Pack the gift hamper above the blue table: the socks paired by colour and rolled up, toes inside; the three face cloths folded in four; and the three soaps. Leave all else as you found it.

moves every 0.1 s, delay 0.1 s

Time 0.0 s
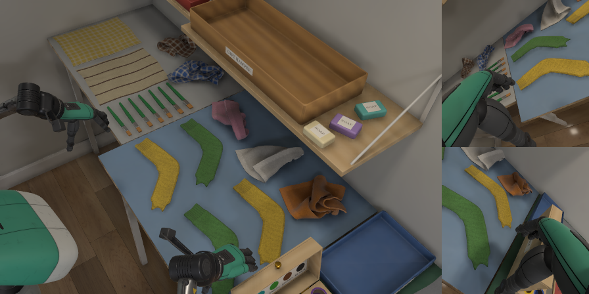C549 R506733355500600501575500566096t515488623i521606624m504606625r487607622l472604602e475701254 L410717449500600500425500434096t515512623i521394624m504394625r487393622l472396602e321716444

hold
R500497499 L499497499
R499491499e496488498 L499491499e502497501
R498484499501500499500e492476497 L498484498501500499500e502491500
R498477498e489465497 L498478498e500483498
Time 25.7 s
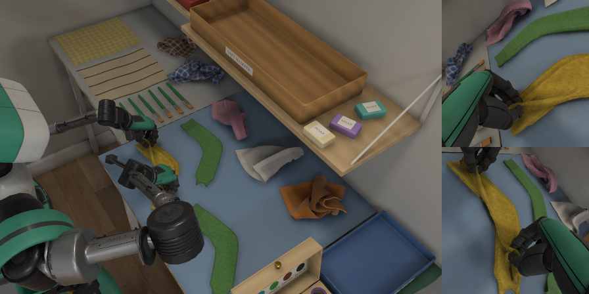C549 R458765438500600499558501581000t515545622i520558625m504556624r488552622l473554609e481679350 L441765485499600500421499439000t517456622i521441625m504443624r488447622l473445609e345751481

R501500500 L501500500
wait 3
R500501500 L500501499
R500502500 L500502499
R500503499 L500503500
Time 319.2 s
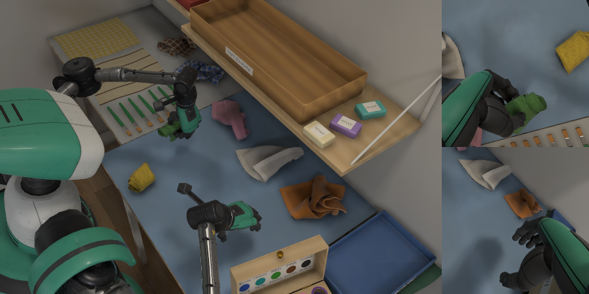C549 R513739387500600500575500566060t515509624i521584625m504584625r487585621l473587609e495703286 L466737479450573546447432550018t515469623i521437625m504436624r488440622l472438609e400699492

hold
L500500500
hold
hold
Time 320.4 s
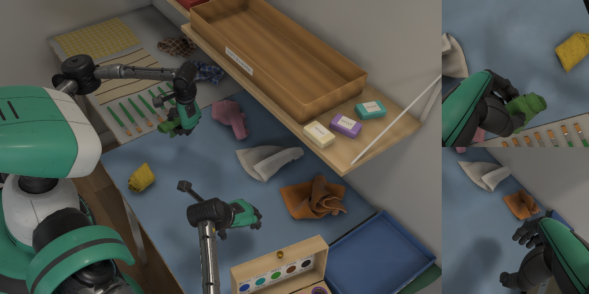C549 R513735387500600501575499566060t515509624i521584625m504584625r487585621l473587609e494701286 L466732479450573547446432550018t515469623i521437625m504436624r488440622l472438609e400696491

R499478500e497484500 L499478500e499484493
R500474500e497482501 L500475500e499481492
R500472500e497481501 L500472500e500479492
R500474500e497481501 L500474500e500479493
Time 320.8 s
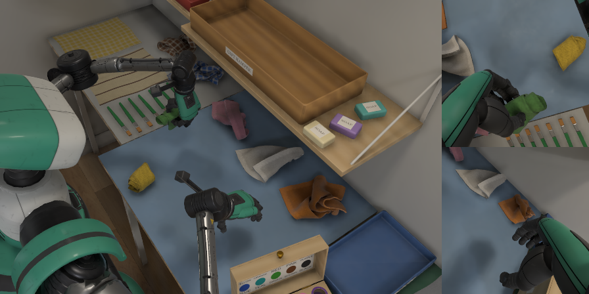C549 R513726387501600501575499566060t515509624i521584625m504584625r487585621l473587609e493696286 L466723479450573546446432550018t515469623i521437625m504436624r488440622l472438609e400690489

R499477500e496482501 L500478500e499480494
R500480500e496482500 L500479500e499480494
R500479500e496481500 L500479500e499480494
R500479500e496481500 L500478499e499479494
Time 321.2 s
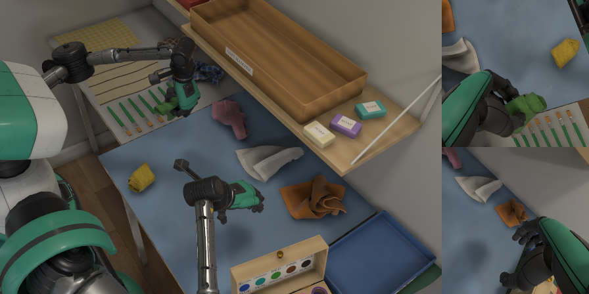C549 R513715387501600501575499566060t515509624i521584625m504584625r487585621l473587609e492686287 L466712479450573546446432550018t515469623i521437625m504436624r488440622l472438609e400679485

R500478500e496480500 L500478500e499479494
R500477500e497480500 L500477500e499478494
R499477500e497480501 L500478500e499478495
R500479500e497481500 L500479500e499479495
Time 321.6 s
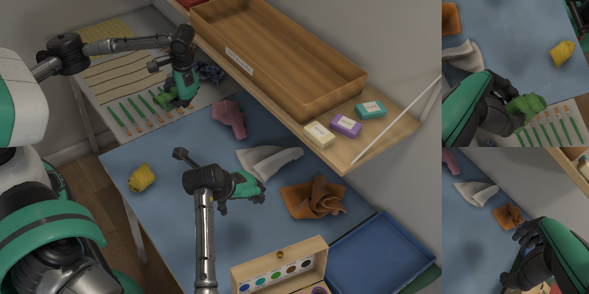C549 R513705387501600501575499566060t515509624i521584625m504584625r487585621l473587609e490677287 L466703479450573546446432550018t515469623i521437625m504436624r488440622l472438609e400670482

R500479500e497481500 L500479500e499480495
R500479500e497481500 L500479500e499480495
R500478500e497481501 L500478500e500479495
R500478500e497480501 L500478500e500479495
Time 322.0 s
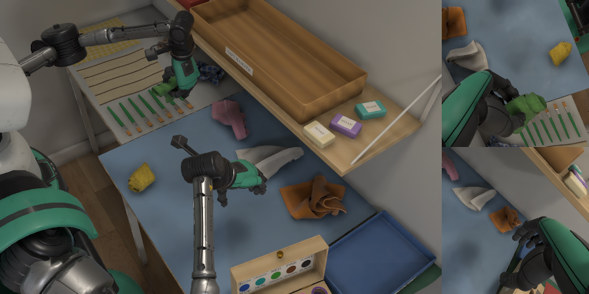C549 R513697387501600500576499566060t515509624i521584625m504584625r487585621l473587609e489669288 L466694479450573546446432550018t515469623i521437625m504436624r488440622l472438609e399661480

R500477501e498479501 L500478500e500479496
R500478501e498480501 L500478500e500479496
R500477500e498481501 L500478500e500479496
R500478500e498480500 L500478500e500479496
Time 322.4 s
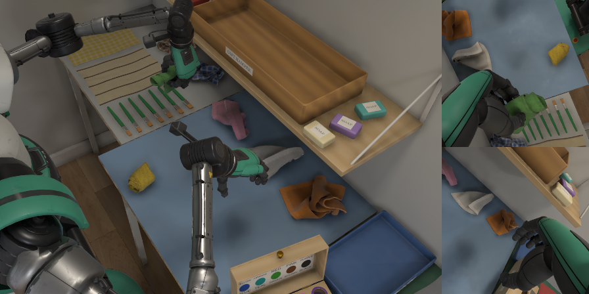C549 R513688387501600500576499566060t515509624i521584625m504584625r487585621l473587609e489663288 L466685479450573546446432550018t515469623i521437625m504436624r488440622l472438609e399654479

R500479500e498480500 L500478500e501480496
R500479500e498480500 L500479500e501481496
R500478500e498480501 L500479500e501480497
R500478500e498481501 L500478500e501480497
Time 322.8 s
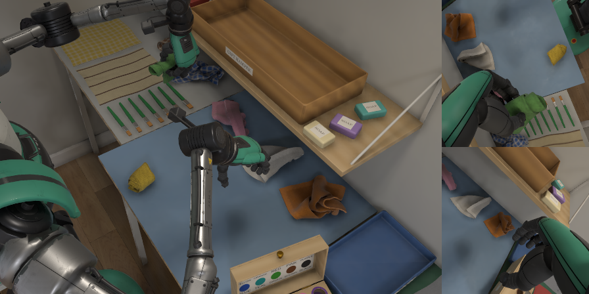C549 R513678387501600500576499565060t515509624i521584625m504584625r487585621l473587609e488652288 L466675479450573546446432550018t515469623i521437625m504436624r488440622l472438609e400644477

R500479500500500501500e498481501 L500478500e501481497
R500481500e498481500 L500481500e501482497
R500484500e498483500 L500484500e501484498
R500488500e498489500 L500488500e501490498
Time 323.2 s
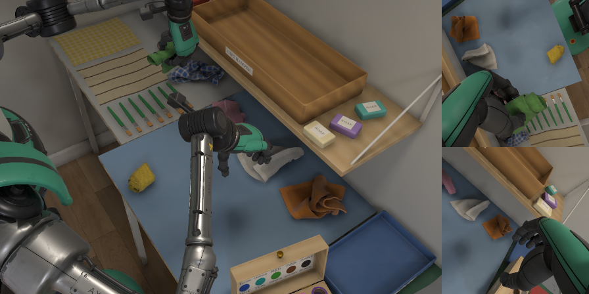C549 R513670387500600500576500566060t515509624i521584625m504584625r487585621l473587609e487644289 L466667480450573546446432550018t515469623i521437625m504436624r488440622l472438609e400636476

R500493500 L500493500e502497498
Le502502498
R500499500
hold
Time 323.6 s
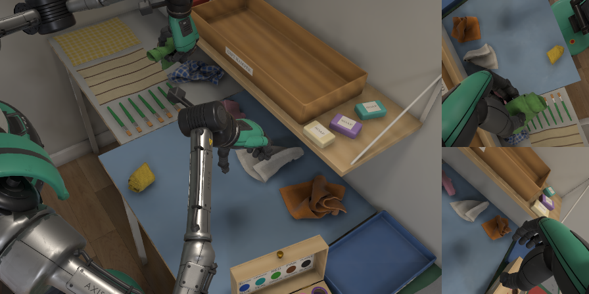C549 R513668387500600500576500565060t515509624i521584625m504584625r487585621l473587609e487643289 L466665480450573546446432550018t515469623i521437625m504436624r488440622l472438609e400636475

hold
hold
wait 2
R499492500 L500491500e500491502
R499484500 L500483500e502483503
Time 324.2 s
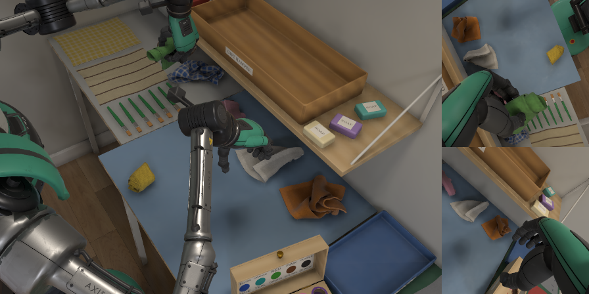C549 R513668387500600500576500565060t515509624i521584625m504584625r487585621l473587609e487643289 L466665479450573546446432550018t515469623i521437625m504436624r488440622l472438609e400635476

R500476500 L500474502e502474504
R500471500 L501470503e502469503
R500469500 L502469505e504469501
R500470500500500499500 L502472506e503475500
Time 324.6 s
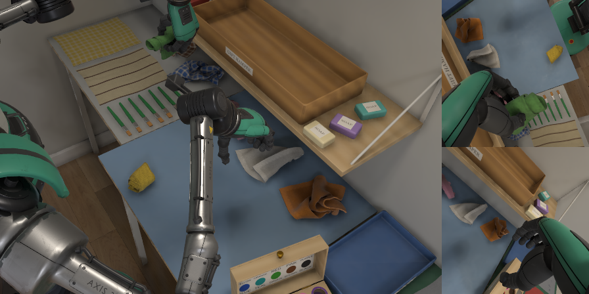C549 R513658387500600501576500566060t515509624i521584625m504584625r487585621l473587609e489641292 L467654480450573546446432550018t515469623i521437625m504436624r488440622l472438609e401623477

R499474500501501498500 L503477507500504499500e502478499
R499475499502503497500 L504480510501508498500e498480500
R498476500504504495500 L506481515502511497500e497479500
R497478500504505494500 L507484520503512497500
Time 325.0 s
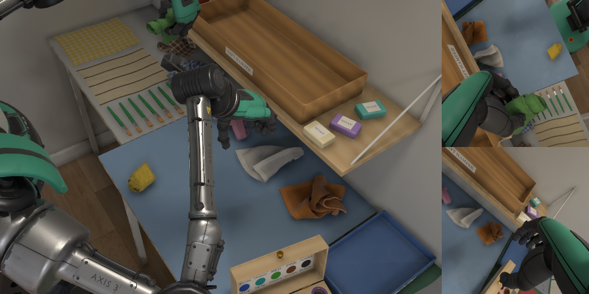C549 R513647387503600503577496563060t515509624i521584625m504584625r487585621l473587609e491638294 L468645484455574551449433553018t515469623i521437625m504436624r488440622l472438609e401614477

R497479500504505494500 L510486525503513496500
R497481501504504494500 L512489527503513496500
R498486502504504495500 L511492525502511497500
R499490502503503497500 L508496519502508498500
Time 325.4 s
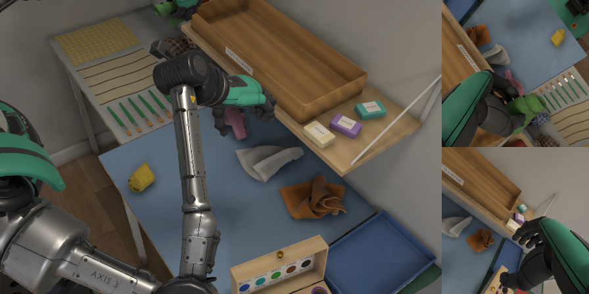C549 R512638388513599508580485558060t515509624i521584625m504584625r487585621l473587609e492637296 L473640495469574560456433559018t516469623i521437625m504436624r488440622l472438609e402611475

L504498510501504499500
L501498503
R499500499
hold
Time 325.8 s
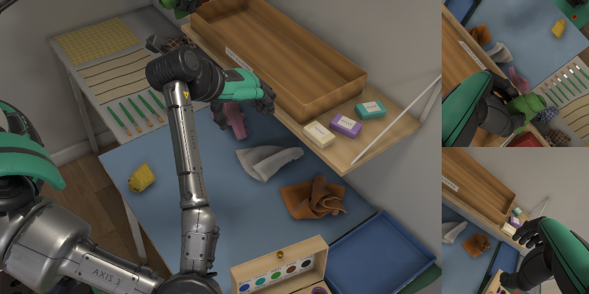C549 R512637388514598510581483556060t515509624i521584625m504584625r487585621l473587609e492636296 L475639499473574562458433561017t516469623i521437625m504436624r488440622l472438609e402611475

hold
hold
hold
R500499500
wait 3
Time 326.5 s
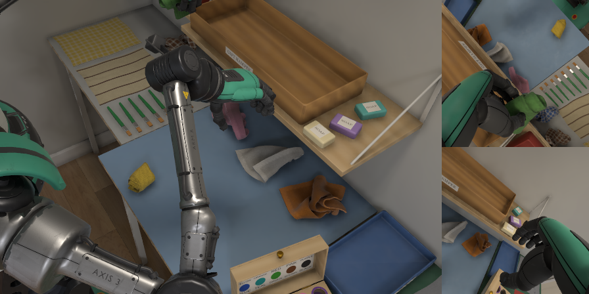C549 R512637388514598510581483556060t515509624i521584625m504584625r487585621l473587609e492636296 L475639499473573562458433561017t516469623i521437625m504436624r488440622l472438609e402611475

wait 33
L500500500
hold
hold
B501500500
B502500500
hold
B502500500
hold
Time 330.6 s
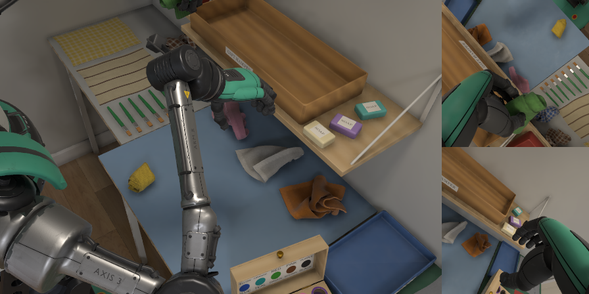C549 R512637389514598510581483556060t515509624i521584625m504584625r487585621l473587609e493636297 L476639499473573562458433561017t516469623i521437625m504436624r488440622l472438609e403611475

B502500500
B503500500
B504500500
B505500500
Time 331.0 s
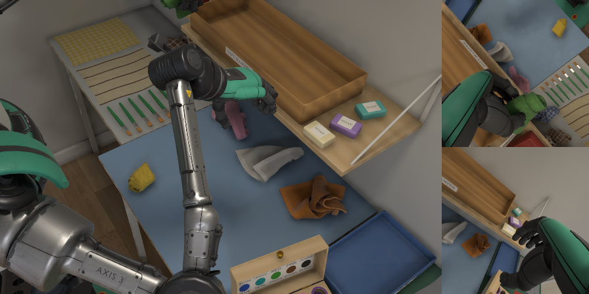C549 R513636389514598510581483556060t515509624i521584625m504584625r487585621l473587609e494636297 L476639500473573562458433561017t516469623i521437625m504436624r488440622l472438609e404611476

B506500499
B507500499
B508500500
B508500500
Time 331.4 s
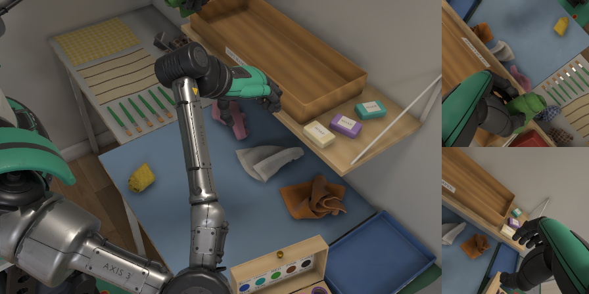C549 R516637391514598510581483556060t515509624i521584625m504584625r487585621l473587609e496636299 L479639502473573562458433561017t516469623i521437625m504436624r488440622l472438609e407611478

B509500500
B509500500
B510500500
B510500499
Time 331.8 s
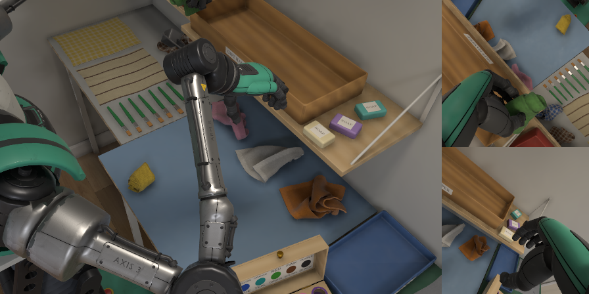C549 R519637393514598510581483556060t515509624i521584625m504584625r487585621l473587609e499636301 L482639504473573562458433561017t516469623i521437625m504436624r488440622l472438609e410611480

B511500499
B511500500
B511500500
B511500500
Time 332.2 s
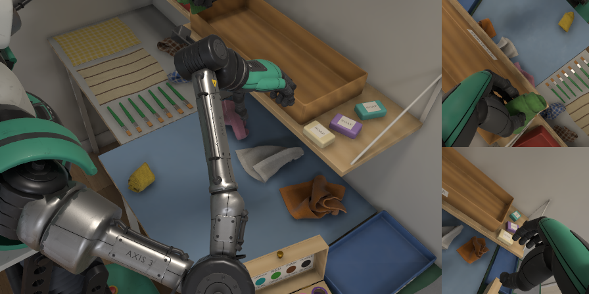C549 R522637395514598510581483555060t515509624i521584625m504584625r487585621l473587609e502636303 L486639506474573562458433561017t516469623i521437625m504436624r488440622l472438609e413611482

B511500499
B511500499
B511500500
B511500500
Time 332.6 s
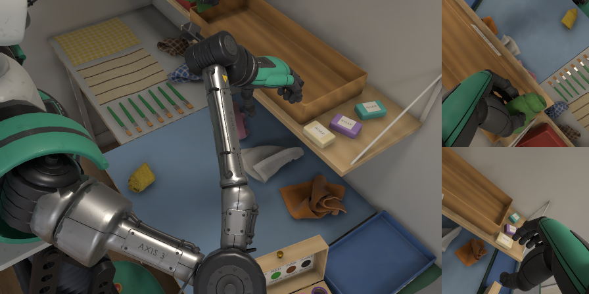C549 R526637397514598510582483555060t515509624i521584625m504584625r487585621l473587609e505636305 L490639508474573563458433561017t516469623i521437625m504436624r488440622l472438609e417611484

B510500500
B509500499
B509500500
B509500500
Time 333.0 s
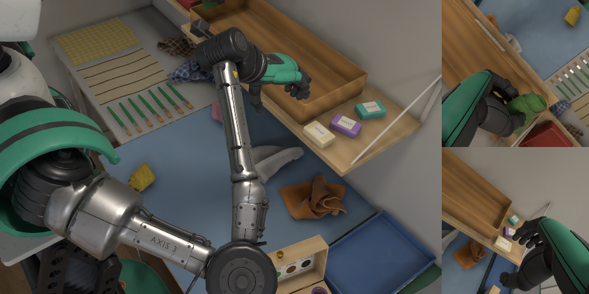C549 R530637400514599510582483555060t515509624i521584625m504584625r487585621l473587609e509636308 L493639511474573563458433561017t516469623i521437625m504436624r488440622l472438609e420611487

B508500500
B508500499
B507500500
B506500500
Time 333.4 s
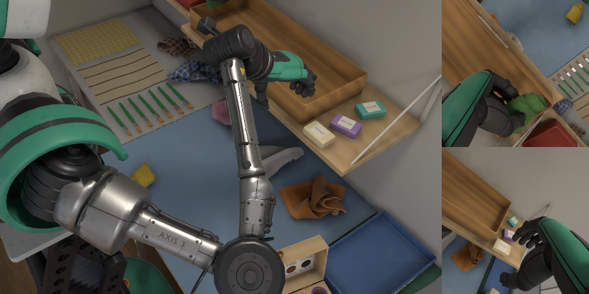C549 R533637402514598510582483555060t515509624i521584625m504584625r487585621l473587609e512636310 L497639513474573563458433561017t516469623i521437625m504436624r488440622l472438609e424611489

B505500500
B504501499
B503501500
B502500500
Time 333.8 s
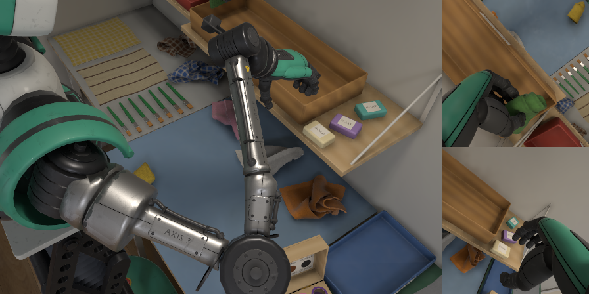C549 R534637403514598510582483555060t515509624i521584625m504584625r487585621l473587609e514636311 L498639514474573563458433561017t516469623i521437625m504436624r488440622l472438609e425611490

hold
hold
hold
hold
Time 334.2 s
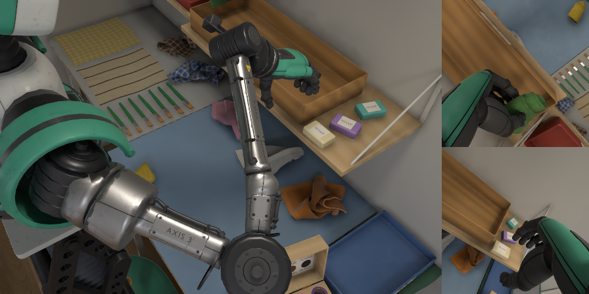C549 R535637403514598510582483555060t515509624i521584625m504584625r487585621l473587609e514636311 L498639514474573563458433561017t516469623i521437625m504436624r488440622l472438609e426611490

hold
hold
hold
hold
hold
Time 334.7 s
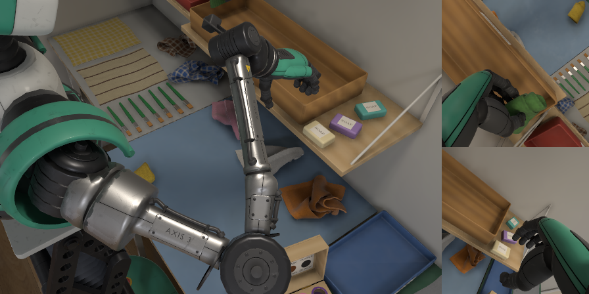C549 R534637403514598510582483555060t515509624i521584625m504584625r487585621l473587609e514636311 L498639514474573563458433561017t516469623i521437625m504436624r488440622l472438609e426611490

hold
hold
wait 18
L503504502502499502500
L505509504504497504500
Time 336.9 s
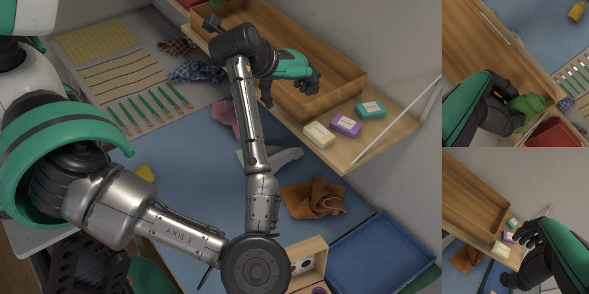C549 R534637403514598510582483555060t515509624i521584625m504584625r487585621l473587609e514636311 L498640514473573563459432560017t516469623i521437625m504436624r488440622l472438609e426611490

L508515506506495506500
L510519507507494507500
L509520506507495507500
L505520504506496506500
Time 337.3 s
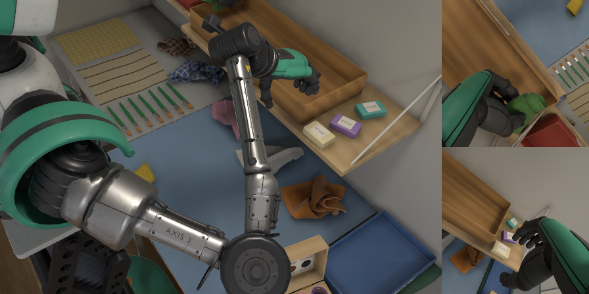C549 R534637403514598510582483555060t515509624i521584625m504584625r487585621l473587609e514636311 L502647517461564566461423551017t516469623i521437625m504436624r488440622l472438609e435612484

L502520503505498505500
L501520502503500503500
L500519502503500502500
L500518502503500502500
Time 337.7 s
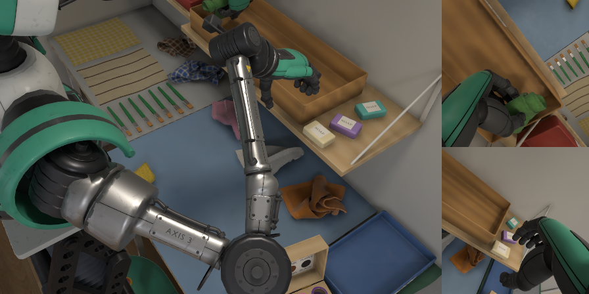C549 R534637403514598510582483555060t515509624i521584625m504584625r487585621l473587609e514636311 L502655518456557569465418546017t516469623i521437625m504436624r488440622l472438609e438616481

L500515501
L500513501500500501500
L499510501
L499506501
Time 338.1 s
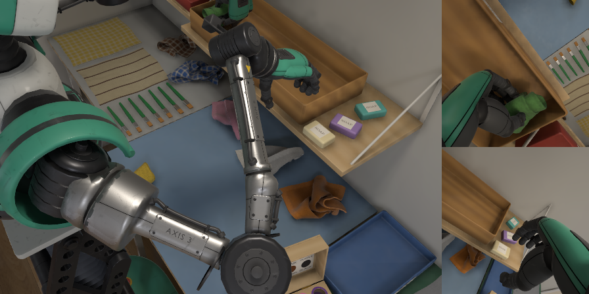C549 R534637403514598510582483555060t515509624i521584625m504584625r487585621l473587609e514636311 L502661519455556570466417545017t516469623i521437625m504436624r488440622l472438609e438618481

L499503501
hold
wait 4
L500501499
L500502499
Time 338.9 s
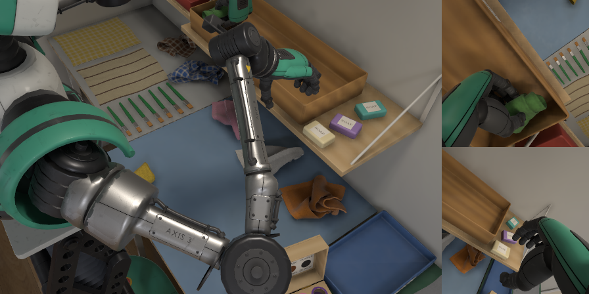C549 R534637403514598510582483555060t515509624i521584625m504584625r487585621l473587609e514636311 L502662519455556570466417545017t516469623i521438625m504436624r488440622l472438609e438619481

L501503498499500500500
L502504497
L502504497499500500500
L501504497498500500500
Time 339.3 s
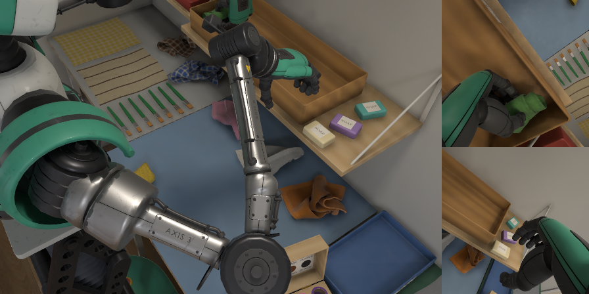C549 R534637403514598510582483555060t515509624i521584625m504584625r487585621l473587609e514636311 L502664518455557569466418546017t516469623i521438625m504436624r488440622l472438609e439620480

L502503497497500499500
L502503496496500498500
L502502496495501497500
L501502497495501496500
